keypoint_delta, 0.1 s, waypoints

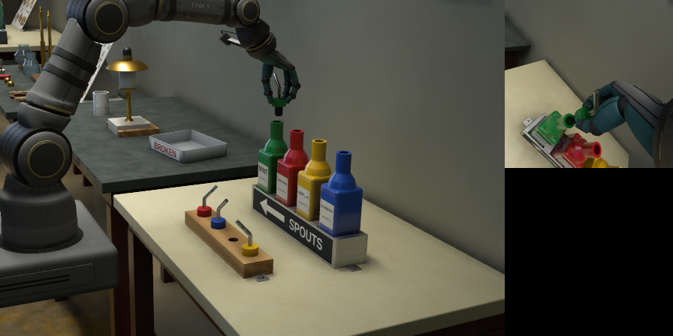R 62 310 1564, 0 100 0, 86 0 51, 23, tips 12 22 104, 18 56 105, 3 58 105. Base. Camera 576, 1 29 96, 100 -2 0

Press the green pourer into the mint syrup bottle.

R500515505512500507488499493t502521493i499486496m501492497 B500500499
